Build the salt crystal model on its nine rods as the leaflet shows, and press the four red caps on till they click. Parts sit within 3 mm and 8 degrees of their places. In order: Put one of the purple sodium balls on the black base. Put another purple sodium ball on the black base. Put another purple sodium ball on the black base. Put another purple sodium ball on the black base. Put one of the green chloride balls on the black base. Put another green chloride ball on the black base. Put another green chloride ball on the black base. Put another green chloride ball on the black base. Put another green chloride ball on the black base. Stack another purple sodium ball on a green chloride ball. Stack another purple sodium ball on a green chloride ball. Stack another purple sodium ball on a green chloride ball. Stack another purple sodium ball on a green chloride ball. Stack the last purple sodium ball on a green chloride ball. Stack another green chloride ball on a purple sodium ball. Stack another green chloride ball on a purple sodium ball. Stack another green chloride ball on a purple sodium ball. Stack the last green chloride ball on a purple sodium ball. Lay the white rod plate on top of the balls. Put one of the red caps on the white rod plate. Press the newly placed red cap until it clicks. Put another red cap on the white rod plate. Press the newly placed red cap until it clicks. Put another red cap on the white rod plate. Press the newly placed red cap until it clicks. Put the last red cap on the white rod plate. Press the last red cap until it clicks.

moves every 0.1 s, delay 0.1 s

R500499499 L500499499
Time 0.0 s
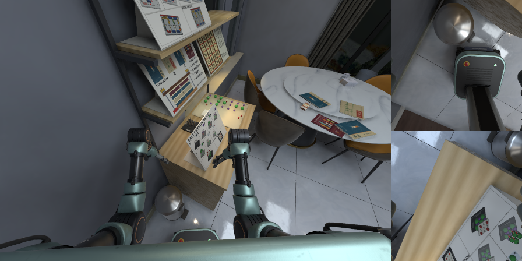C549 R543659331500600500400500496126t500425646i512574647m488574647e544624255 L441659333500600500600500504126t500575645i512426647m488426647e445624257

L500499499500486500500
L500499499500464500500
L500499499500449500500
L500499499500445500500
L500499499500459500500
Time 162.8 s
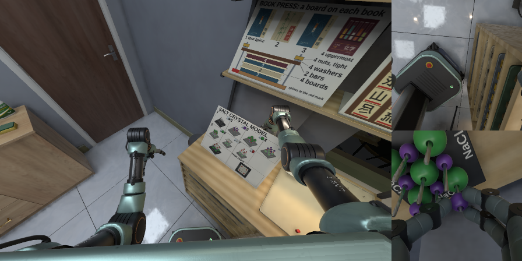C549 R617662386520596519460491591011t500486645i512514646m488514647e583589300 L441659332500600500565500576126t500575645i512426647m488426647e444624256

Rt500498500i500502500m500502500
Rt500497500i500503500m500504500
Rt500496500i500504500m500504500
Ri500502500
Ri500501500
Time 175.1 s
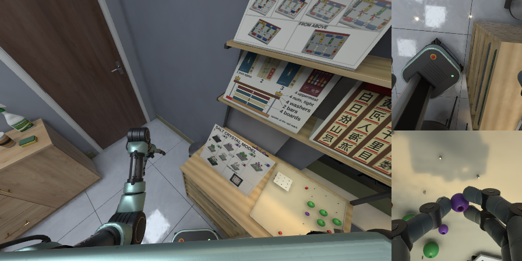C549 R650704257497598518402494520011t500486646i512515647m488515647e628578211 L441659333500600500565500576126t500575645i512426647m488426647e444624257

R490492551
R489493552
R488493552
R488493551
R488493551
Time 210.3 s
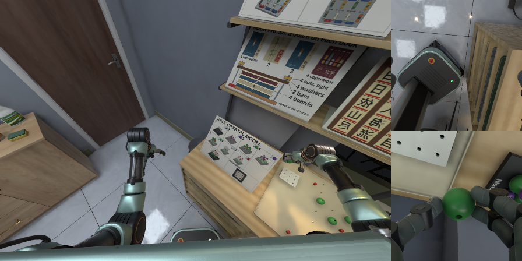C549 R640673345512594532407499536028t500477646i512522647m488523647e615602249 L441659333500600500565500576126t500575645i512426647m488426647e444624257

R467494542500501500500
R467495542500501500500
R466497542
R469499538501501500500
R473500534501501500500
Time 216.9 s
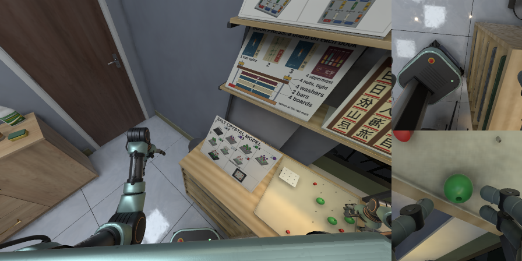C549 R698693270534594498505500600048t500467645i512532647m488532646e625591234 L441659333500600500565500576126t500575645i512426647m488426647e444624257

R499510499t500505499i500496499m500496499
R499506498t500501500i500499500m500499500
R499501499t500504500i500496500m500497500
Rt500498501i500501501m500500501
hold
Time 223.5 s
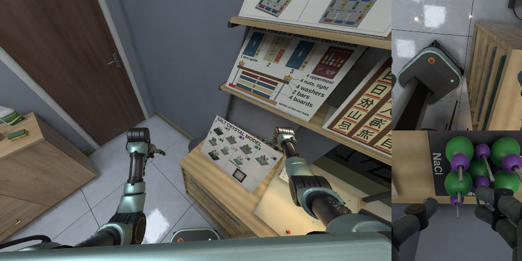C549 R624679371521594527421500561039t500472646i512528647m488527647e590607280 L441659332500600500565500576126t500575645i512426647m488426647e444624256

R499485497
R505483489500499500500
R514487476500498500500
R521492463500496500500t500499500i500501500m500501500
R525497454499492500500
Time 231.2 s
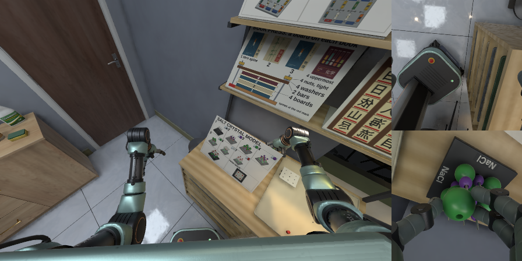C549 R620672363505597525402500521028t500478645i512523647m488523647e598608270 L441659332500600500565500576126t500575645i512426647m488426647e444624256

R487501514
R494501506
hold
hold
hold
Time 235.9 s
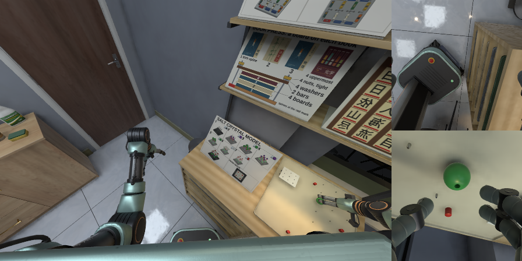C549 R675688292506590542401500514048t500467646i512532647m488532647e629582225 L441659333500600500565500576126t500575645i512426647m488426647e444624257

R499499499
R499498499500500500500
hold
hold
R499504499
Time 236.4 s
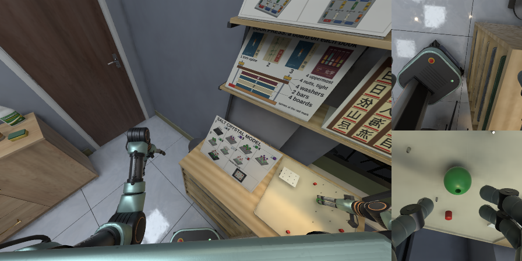C549 R675689292506591542401500514048t500467646i512532647m488532647e629583225 L441659333500600500565500576126t500575645i512426647m488426647e444624257

R499510499t500501500i500499500m500498500
R499513499t500505499i500496499m500496499
R499514499t500503500i500497500m500497500
R499513499t500503499m500497499
R499510499t500500501m500500499
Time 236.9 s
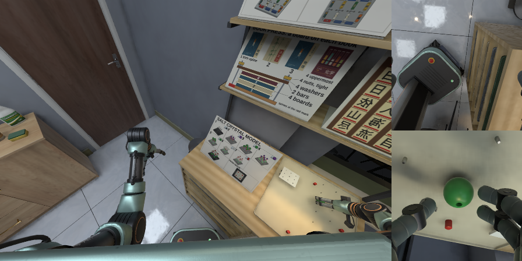C549 R675695292506591542401500514043t500470645i512529646m488529647e625590227 L441659333500600500565500576126t500575645i512426647m488426647e444624257

R499505499t500500501m500501500
Rt500499500
hold
Rt500505500i500495500m500496500
Rt500505500m500495500
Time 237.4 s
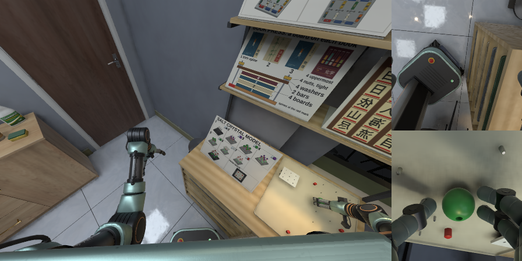C549 R675698292506591542401500514042t500470645i512529647m488529647e623594230 L441659333500600500565500576126t500575645i512426647m488426647e444624257

Rt500505500i500495500m500495500
Rt500505500i500495500m500495500
Rt500505500i500495500m500495500
Rt500502500i500495500m500495500
Rt500503499i500498499m500498499
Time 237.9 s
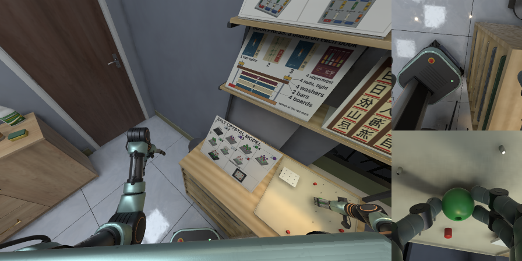C549 R675698292506591542401500514029t500476646i512522647m488523647e623594229 L441659333500600500565500576126t500575645i512426647m488426647e444624257

Rt500506498i500496499m500497499
Rt500507498
Rt500507498i500495499m500496499
R499498499m500495499
R499494499
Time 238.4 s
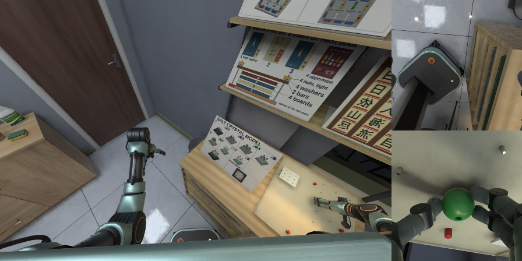C549 R675698292506591542401500514028t500477646i512522647m488523647e623594229 L441659333500600500565500576126t500575645i512426647m488426647e444624257

R499490500
R500484499
R498479500
R495475506
R490475513
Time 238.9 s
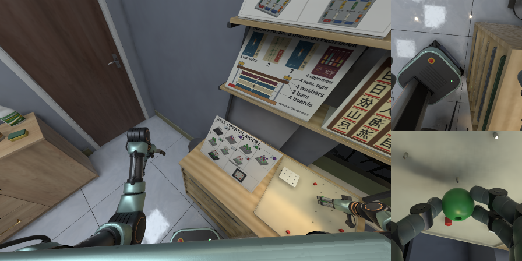C549 R675691292506591542401500514028t500477646i512522647m488523647e627587226 L441659333500600500565500576126t500575645i512426647m488426647e444624257

R483478525
R477483536
R475485541500501500500
R474486543500502500500
R474487542
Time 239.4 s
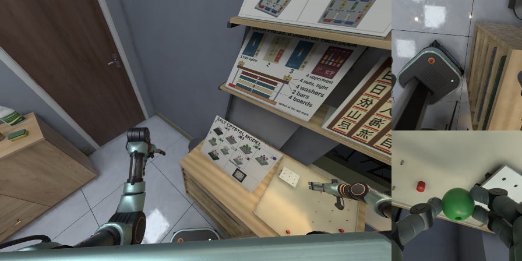C549 R664681310507591542401500515028t500477646i512522647m488523647e631579228 L441659333500600500565500576126t500575645i512426647m488426647e444624257

R474487542500502500500
R473486544
R473487543501502500500
R473487542
R473487543500501500500
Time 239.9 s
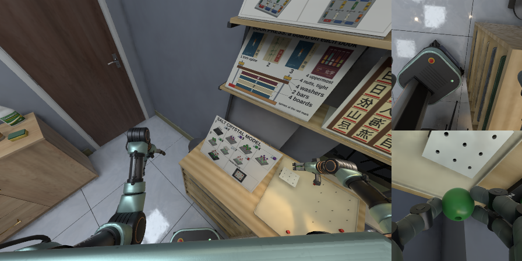C549 R650675334508591542402500518028t500477646i512522647m488523647e625591237 L441659333500600500565500576126t500575645i512426647m488426647e444624257

R474488543500502500500
R473489543
R473491543
R473492544500502500500
R473494544
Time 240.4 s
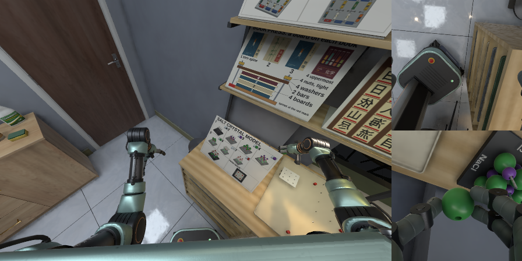C549 R637670358508591541402500520028t500477646i512522647m488522647e612604256 L441659333500600500565500576126t500575645i512426647m488426647e444624257

R473497543501501499500
R476500537501501499500
R480502531
R487505520
R492507510
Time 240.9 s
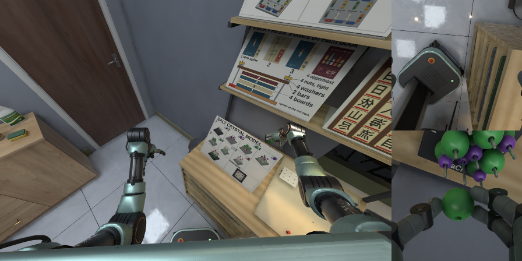C549 R625670379509591541402500522028t500477646i512522647m488522647e596604278 L441659332500600500565500576126t500575645i512426647m488426647e445624256

R496504503
hold
hold
hold
R499503499
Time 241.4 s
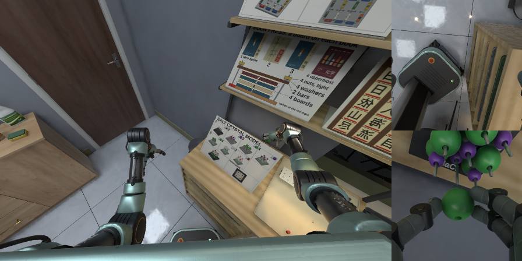C549 R623672381509590542402500522028t500477646i512522647m488522647e593603282 L441659332500600500565500576126t500575645i512426647m488426647e444624256

R499507499
R499507499
R499506498
R499506498
R499506498
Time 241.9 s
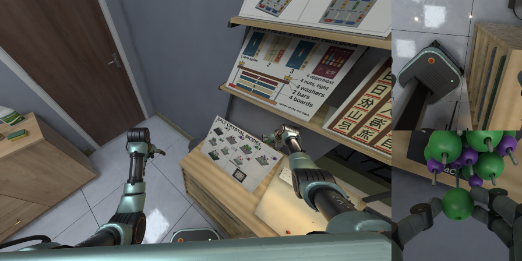C549 R623677381509590542402500522028t500477646i512522647m488522647e592602284 L441659332500600500565500576126t500575645i512426647m488426647e444624256

R499503499
R499500499t500505499i500496499m500497499
Rt500502500i500499500m500499500
Rt500499500i500501500m500501500
Rt500498500i500502500m500502500
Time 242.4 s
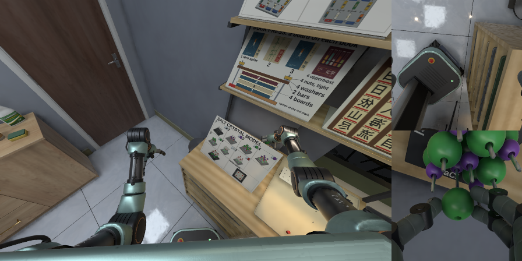C549 R623678381509590542402500522029t500476646i512522647m488523647e591602285 L441659332500600500565500576126t500575645i512426647m488426647e444624256

Rt500497500i500504500m500503500
Rt500496500i500505500m500505500
Rm500503500
hold
hold
hold
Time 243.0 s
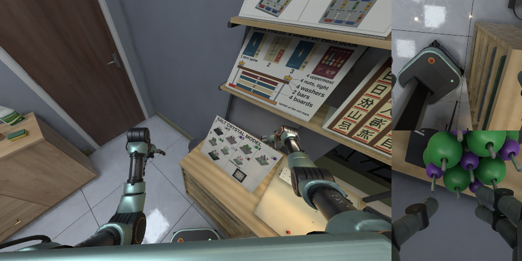C549 R623678381509590542402500522039t500471646i512528647m488527647e591602285 L441659332500600500565500576126t500575645i512426647m488426647e444624256

R499497498i500500499
R500490497
R501484494499499500500t500497500i500503500m500503500
R507485484498495500500t500494500i500506500m500506500
R512490473496491501500t500497500i500503500m500503500
R514495469494486501500t500491500i500509500m500510500
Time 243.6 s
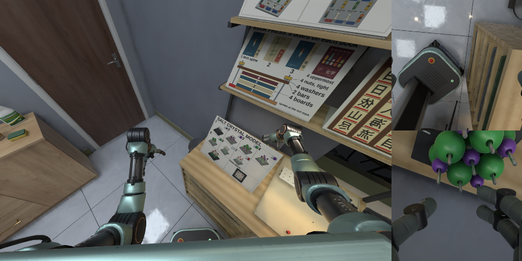C549 R625674378508591541402500519044t500469646i512530647m488530647e595603280 L441659332500600500565500576126t500575645i512426647m488426647e445624256

R513499472493483501500t500497500i500503500m500503500
R512501474493483500500t500490500i500510500m500510500
R511503475493483500500t500497500i500503500m500503500
R511504474492483499500t500490500i500511500m500510500
R511503475493483499500t500496500i500504500m500504500
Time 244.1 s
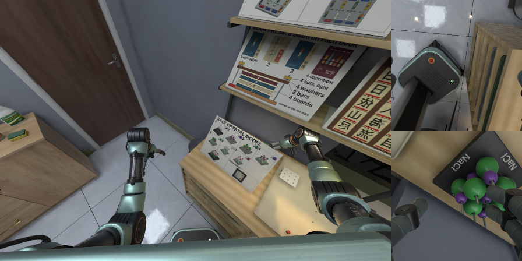C549 R632674363497595530401500489063t500459646i512539647m488539647e603602273 L441659332500600500565500576126t500575645i512426647m488426647e444624256

R511504474493482498500t500489500i500511500m500511500
R511505474493483498500t500484499i500516499m500516499
R511506474493483497500t500483499i500520499m500520499
R511505475493483496500t500486499
R510505475494483496500i500507500
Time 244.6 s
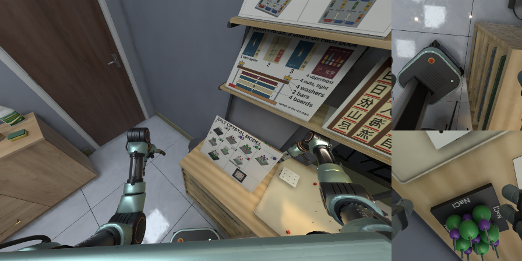C549 R638677349493599515409500458099t500441646i512558647m488558647e607600271 L441658332500600500565500576126t500575645i512426647m488426647e444624257

R510505474494483496500
R511505474494483496500
R511506473495484495500
R511510473496488496500
R510513475498493498500
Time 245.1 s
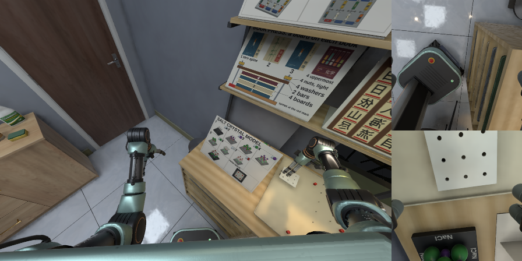C549 R645681335498600502427500431114t500434645i512565647m488565646e610601266 L441659332500600500565500576126t500575645i512426647m488426647e444624256

R507515483499497499500
R503514491
R499508497
hold
hold
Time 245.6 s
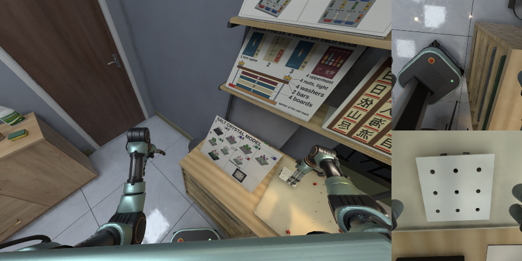C549 R648689328500600500432500427114t500434645i512565647m488565646e610602263 L441659333500600500565500576126t500575645i512426647m488426647e444624257

hold
hold
R500498499 L499501499
Re501503499 L499503499e500503501
Re503506497 L499506499e500507501
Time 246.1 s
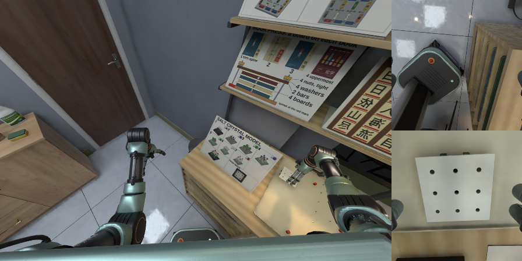C549 R648689328500600500432500427114t500434645i512565647m488565646e610602264 L441659333500600500565500576126t500575645i512426647m488426647e444624257

Re504508495 L499508499e500509501
R499497499e505508495 L499510499e500510501
Re506510494 L499512499e500513501
Re507512494 L499514499e500515501
Re508513494 L499516499e500517501
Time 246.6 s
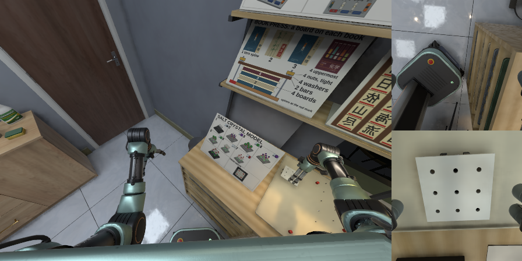C549 R648682328500600500432500427114t500434645i512565647m488565646e612600260 L441659333500600500565500576126t500575645i512426647m488426647e444623257

Re508513494 L499517499e500518501
Re508513494 L499519499e500519501
Re508513494 L499520499e500520501
Re509513495 L499521499e500521501
Re509513495 L499521499e500521501
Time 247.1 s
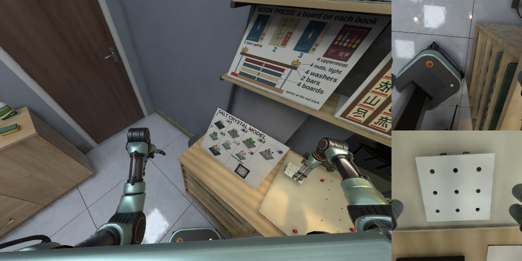C549 R648672328500600500432500427114t500434645i512565647m488565646e617597256 L441659333500600500565500576126t500575645i512426647m488426647e444622257

Re508512496 L499520499e500521501
Re508512496 L499521499e500521501
R499498499e508511497 L499520499e500520501
Re507511497 L499520499e500520501
Re507510498 L500518499e500520501
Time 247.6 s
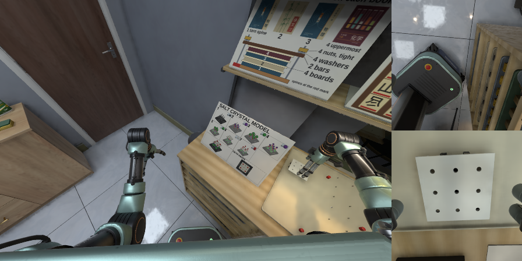C549 R648660328500600500432500427114t500434645i512565647m488565646e622592253 L441659333500600500565500576126t500575645i512426647m488426647e444623257

Re507510498 L500516499e501519501
R499499499e505509499 L499514499e500516501
Re504507500 L499513499e500514501
Re503506500 L499511499e500511501
Re502505500 L499509499e500509501
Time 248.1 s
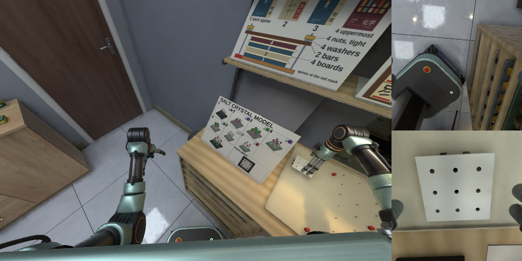C549 R648651328500600500432500427114t500434645i512565647m488565646e626587251 L441659333500600500565500576126t500575645i512426647m488426647e444623257

L499506499e500506501
L499504499e500504501
hold
hold
R499500499t500501500i500499500m500499500
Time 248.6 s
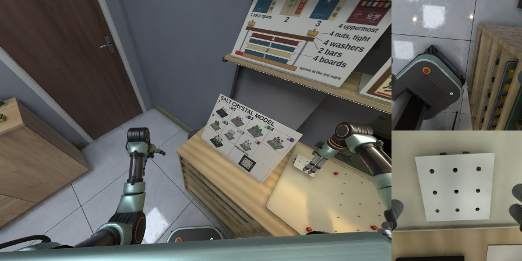C549 R648649328500600500432500427114t500434645i512565647m488565646e627586251 L441659333500600500565500576126t500575645i512426647m488426647e444624257

R498506499
R498512499t500504500i500496500m500496500
R498516499t500504501i500498501m500497501
R499516500t500503500i500497500m500496500
R499514500t500501500m500498500
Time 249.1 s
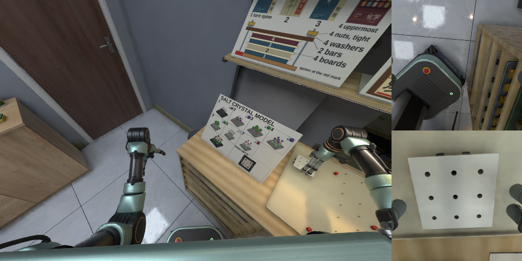C549 R648654328500600500432500427108t500437646i512562647m488562647e625589252 L441659333500600500565500576126t500575645i512426647m488426647e444624257

R499511499t500503501i500496501m500496501
R499507498t500499500i500500499m500499500
Rt500503500i500497500m500496500
Rt500501499i500500499m500500499
Rt500503500i500498500m500498500
Rt500502500i500497500m500497500
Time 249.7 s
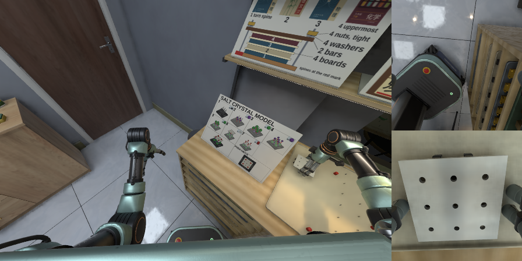C549 R648659328500600500432500427100t500441645i512558647m488557647e623592253 L441659333500600500565500576126t500575645i512426647m488426647e444624257

Rt500504500i500495500m500495500
Rt500504500i500495500m500495500
Rt500504500i500495500m500495500
Rt500498500i500499500m500501500
Rt500502500i500497500m500497500
Rt500505501i500496501m500496501
hold
Rt500507500i500495500m500495500
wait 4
R499498499
R499494499
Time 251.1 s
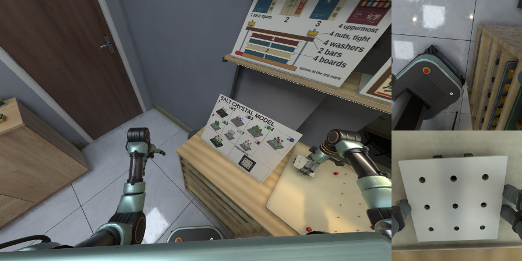C549 R648659328500600500432500427092t500444645i512553646m488553646e623592253 L441659333500600500565500576126t500575645i512426647m488426647e444624257

R499489499
R499482499
R498476500
R494472507
R489473515
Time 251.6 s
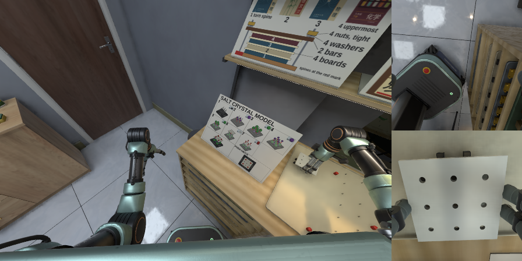C549 R647652328500600500432500427092t500444645i512553646m488553646e625588252 L441659333500600500565500576126t500575645i512426647m488426647e444624257

R483477527
R477481536
R475483540
R476483541
R476482542
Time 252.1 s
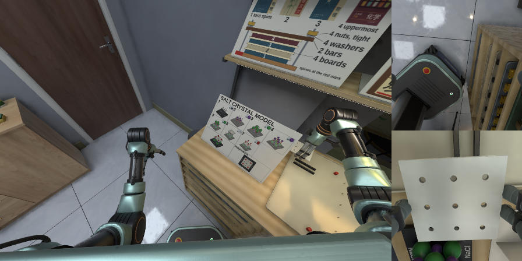C549 R638641344500600500432500427092t500444645i512553646m488553646e616592268 L441659333500600500565500576126t500575645i512426647m488426647e444624257

R477483541
R475486540
R473490539
R473495535
R476500528
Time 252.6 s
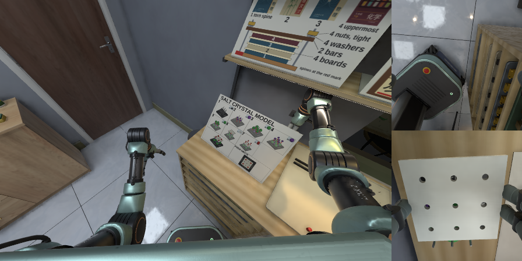C549 R625634367500600499432499427092t500444645i512553646m488553646e599586293 L441659332500600500565500576126t500575645i512426647m488426647e444624256

R484506517
R491509508501500500500
R496506502
hold
hold
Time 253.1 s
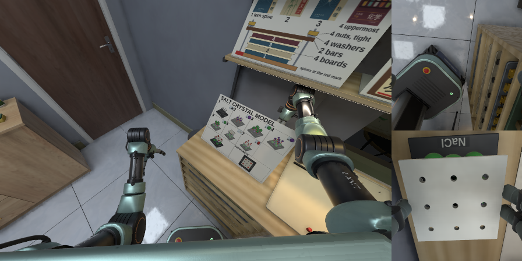C549 R618637376500600500432500427092t500444645i512553646m488553646e591580301 L441659332500600500565500576126t500575645i512426647m488426647e444624256

hold
R499502498
R499504497
R499505497
R500504498
R499505499
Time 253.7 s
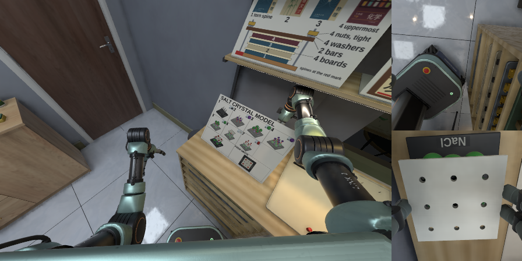C549 R618639376500600500432500427092t500444645i512553646m488553646e591581301 L441659332500600500565500576126t500575645i512426647m488426647e444624256

R499505499
R499506498
R499506498
R499503498
R499500498
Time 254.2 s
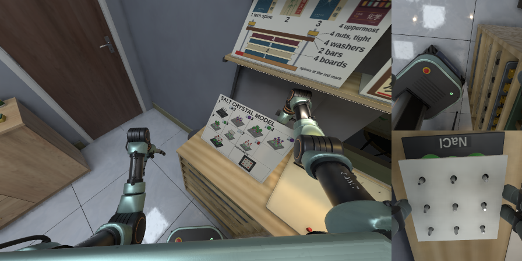C549 R618643376500600500432500427092t500444645i512553646m488553646e590581301 L441659332500600500565500576126t500575645i512426647m488426647e444624256

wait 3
Rt500504501i500497501m500496501
Rt500501500i500499500m500499500
Rt500499500i500501500m500501500
Rt500498500i500502500m500502500
Rt500497500i500503500m500503500
Rt500496500i500505500m500505500
Ri500505500m500506500
Rt500499500m500504500
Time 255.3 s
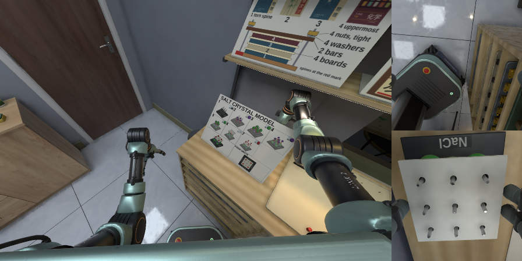C549 R618643376500600500432500427100t500440645i512556646m488556647e590581301 L441659332500600500565500576126t500575645i512426647m488426647e444624256

hold
hold
R499497499
R499489499
R499481497
R502477488
